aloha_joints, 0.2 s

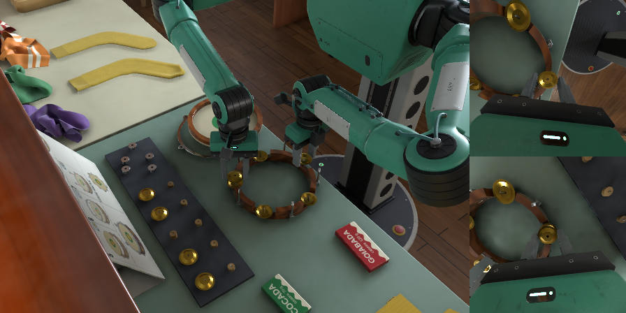R joints 86 14 -102 96 -97 74 -151, 533 43 50, 3 5 -100, 82 -57 -1, 40. L joints 87 33 -110 134 73 -76 14, 354 101 49, 0 -1 -100, -100 -2 0, 42. Torso joints 597. Base. Camera 967 675 877, -40 -58 -71, -82 58 -1
[1.513, 0.584, -1.917, 2.340, 1.266, -1.332, 0.249, 0.39, 1.497, 0.236, -1.787, 1.676, -1.697, 1.289, -2.637, 0.36, 0.597, 0.000, 0.000, 0.000]

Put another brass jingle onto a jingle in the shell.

[1.513, 0.583, -1.917, 2.341, 1.266, -1.333, 0.250, 0.31, 1.492, 0.235, -1.790, 1.673, -1.703, 1.284, -2.636, 0.33, 0.597, 0.000, 0.000, 0.000]
